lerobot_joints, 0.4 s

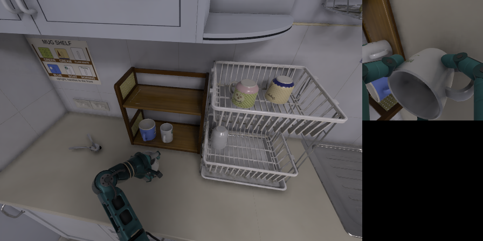R joints -38 17 103 -74 -90 -100, 540 122 97, 58 -25 -77, -39 75 -54, 75, tips 0 -39 151, 33 19 152, -52 30 152. Torso joints 672. Base. Head -1 41. Camera 114 -2 725, 75 -2 -66, -2 -100 0
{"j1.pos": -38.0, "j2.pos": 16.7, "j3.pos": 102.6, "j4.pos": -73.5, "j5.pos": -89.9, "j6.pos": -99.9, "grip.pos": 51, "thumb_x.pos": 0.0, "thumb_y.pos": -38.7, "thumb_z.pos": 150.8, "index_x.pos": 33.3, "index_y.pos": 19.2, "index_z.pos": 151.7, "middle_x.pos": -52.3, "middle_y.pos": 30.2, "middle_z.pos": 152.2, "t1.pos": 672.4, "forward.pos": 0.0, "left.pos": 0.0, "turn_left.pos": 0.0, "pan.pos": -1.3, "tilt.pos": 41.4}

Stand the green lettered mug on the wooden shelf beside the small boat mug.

{"j1.pos": -37.3, "j2.pos": 16.9, "j3.pos": 103.4, "j4.pos": -73.2, "j5.pos": -89.6, "j6.pos": -100.9, "grip.pos": 41, "thumb_x.pos": 0.0, "thumb_y.pos": -17.5, "thumb_z.pos": 143.9, "index_x.pos": -0.7, "index_y.pos": 6.2, "index_z.pos": 135.7, "middle_x.pos": -7.3, "middle_y.pos": 6.2, "middle_z.pos": 140.2, "t1.pos": 672.5, "forward.pos": 0.0, "left.pos": 0.0, "turn_left.pos": 0.0, "pan.pos": -1.3, "tilt.pos": 41.4}
